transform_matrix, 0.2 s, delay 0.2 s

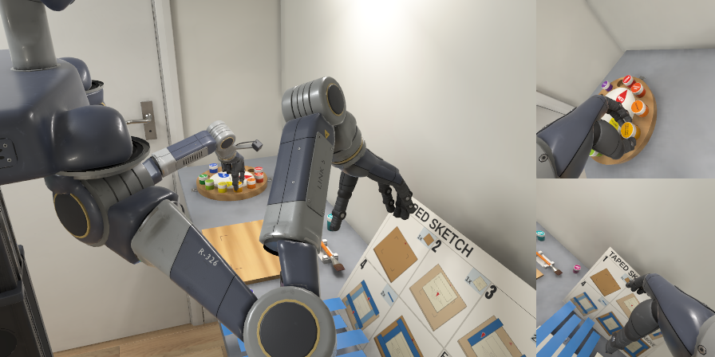R 474 -256 304, 0 0 -100, 100 -1 0, 96, tips 15 -12 123, 21 106 124, 4 106 125, -13 107 122, -28 104 102. L 534 475 49, 1 1 -100, -56 -83 -1, 25, tips 15 -26 124, 24 -66 125, 6 -66 125, -10 -42 56, -22 -42 51. Base. Camera 47 -776 673, 39 82 -41, 90 -44 -2
right matrix: 0.009 1.000 0.000 0.474 1.000 -0.009 0.001 -0.256 0.001 -0.001 -1.000 0.304; gripper: 0.096; thumb: 0.015 -0.012 0.123; index: 0.021 0.106 0.124; middle: 0.004 0.106 0.125; ring: -0.013 0.107 0.122; little: -0.028 0.104 0.102
left matrix: 0.830 -0.557 0.006 0.534 -0.557 -0.830 0.007 0.475 0.001 -0.009 -1.000 0.049; gripper: 0.025; thumb: 0.015 -0.026 0.124; index: 0.024 -0.066 0.125; middle: 0.006 -0.066 0.125; ring: -0.010 -0.042 0.056; little: -0.022 -0.042 0.051
base: 0.000 0.000 0.000

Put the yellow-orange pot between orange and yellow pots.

right matrix: 0.009 1.000 0.000 0.474 1.000 -0.009 0.001 -0.256 0.001 0.000 -1.000 0.304
left matrix: 0.830 -0.558 0.005 0.534 -0.558 -0.830 0.007 0.471 0.001 -0.009 -1.000 0.067; gripper: 0.039; thumb: 0.015 -0.018 0.124; index: 0.024 -0.075 0.125; middle: 0.006 -0.076 0.125; ring: -0.010 -0.041 0.058; little: -0.022 -0.041 0.051
